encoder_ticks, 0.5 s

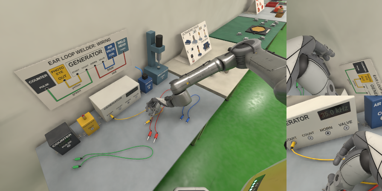R joints 55 66 -81 110 -164 29 -41, 598 -177 66, 18 73 -66, 93 -34 -13, 10, tips 17 32 123, 18 70 124, 7 47 80, -11 43 71. L joints 13 54 39 121 -107 82 -73, 534 385 475, 62 -77 -14, -66 -61 44, 104, tips 9 10 133, 25 -112 135, 6 -113 135, -11 -113 131. Torso joints 745. Base. Camera 248 144 704, 54 -45 -71, -70 -71 -7
2674,2802,1128,3300,183,2383,1587,10,17,32,123,18,70,124,7,47,80,-11,43,71,2201,2660,2487,3425,827,2976,1218,104,9,10,133,25,-112,135,6,-113,135,-11,-113,131,745,0,0,2048

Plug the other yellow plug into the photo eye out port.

2576,2852,1192,3255,182,2185,1408,10,17,32,123,18,69,124,7,47,80,-11,44,71,2201,2660,2486,3425,826,2975,1218,104,9,10,133,25,-112,135,6,-113,135,-11,-113,131,745,0,0,2048
